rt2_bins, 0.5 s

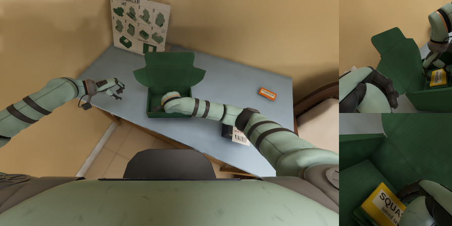R 449 0 777, 0 -2 -100, 100 1 0, 55, tips 12 6 104, 18 74 105, 3 75 105. L 437 213 902, 9 -44 -89, -64 66 -39, 9, tips 13 -6 104, 16 -26 76, 5 -28 75. Base. Head 0 57. Camera 128 2 1340, 42 0 -91, 0 -100 0

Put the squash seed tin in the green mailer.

0 127 127 138 128 128 128 27 129 123 128 128 133 128 128 132 128 128 128 128 128 128 128 226 128 128 128 128 128 128 128 128 128 128 128 128 128 128
